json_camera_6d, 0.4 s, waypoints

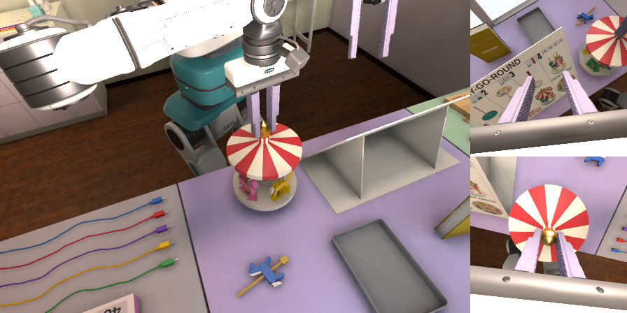R 62 -63 574, 9 66 75, -90 38 -22, 27. L 285 -225 562, 2 96 27, -99 -2 14, 52. Base. Camera 629, -9 -66 -75
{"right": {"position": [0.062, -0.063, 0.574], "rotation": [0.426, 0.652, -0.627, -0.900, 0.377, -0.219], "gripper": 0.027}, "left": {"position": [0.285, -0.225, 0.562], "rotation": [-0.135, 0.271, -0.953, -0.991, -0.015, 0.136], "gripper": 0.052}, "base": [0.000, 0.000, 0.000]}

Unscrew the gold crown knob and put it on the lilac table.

{"right": {"position": [0.062, -0.063, 0.574], "rotation": [0.958, 0.147, -0.247, -0.273, 0.739, -0.616], "gripper": 0.000}, "left": {"position": [0.285, -0.225, 0.562], "rotation": [-0.140, 0.264, -0.954, -0.990, -0.020, 0.139], "gripper": 0.052}, "base": [0.000, 0.000, 0.000]}
